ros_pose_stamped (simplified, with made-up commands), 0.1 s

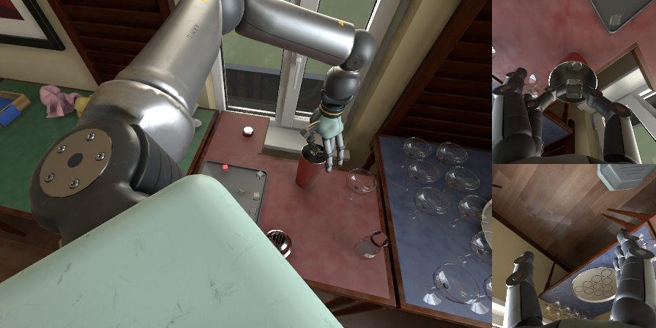R 424 -541 1082, 0 0 -100, 0 100 0, 126, tips 0 -75 145, 23 74 147, 0 74 147, -23 74 147. L 558 290 935, -1 0 -100, 10 100 0, 19, tips 0 20 145, 23 -78 145, 0 -17 146, -23 -78 145. Base. Head 52 53. Camera 100 57 1479, 37 47 -80, 79 -62 0
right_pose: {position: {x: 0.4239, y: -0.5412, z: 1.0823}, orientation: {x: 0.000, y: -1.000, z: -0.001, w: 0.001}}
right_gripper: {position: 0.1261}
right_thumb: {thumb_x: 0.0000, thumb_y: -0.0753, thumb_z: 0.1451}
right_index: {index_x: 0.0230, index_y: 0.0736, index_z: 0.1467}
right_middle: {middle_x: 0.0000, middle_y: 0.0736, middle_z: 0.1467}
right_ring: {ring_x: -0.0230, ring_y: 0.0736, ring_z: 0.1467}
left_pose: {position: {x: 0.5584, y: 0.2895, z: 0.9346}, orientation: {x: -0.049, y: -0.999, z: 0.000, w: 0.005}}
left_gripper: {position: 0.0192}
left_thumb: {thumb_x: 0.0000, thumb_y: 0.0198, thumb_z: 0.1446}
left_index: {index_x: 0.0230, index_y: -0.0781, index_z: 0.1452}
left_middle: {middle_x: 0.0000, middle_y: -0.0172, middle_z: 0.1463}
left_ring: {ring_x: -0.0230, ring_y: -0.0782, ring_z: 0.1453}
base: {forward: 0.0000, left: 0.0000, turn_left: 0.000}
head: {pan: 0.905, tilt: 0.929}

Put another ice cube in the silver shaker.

right_pose: {position: {x: 0.4238, y: -0.5411, z: 1.0824}, orientation: {x: 0.000, y: -1.000, z: -0.001, w: 0.000}}
left_pose: {position: {x: 0.5583, y: 0.2891, z: 0.9353}, orientation: {x: -0.049, y: -0.999, z: 0.000, w: 0.005}}
left_gripper: {position: 0.0046}
left_thumb: {thumb_x: 0.0000, thumb_y: 0.0153, thumb_z: 0.1431}
left_index: {index_x: 0.0230, index_y: -0.0777, index_z: 0.1454}
left_middle: {middle_x: 0.0000, middle_y: -0.0107, middle_z: 0.1443}
left_ring: {ring_x: -0.0230, ring_y: -0.0781, ring_z: 0.1454}
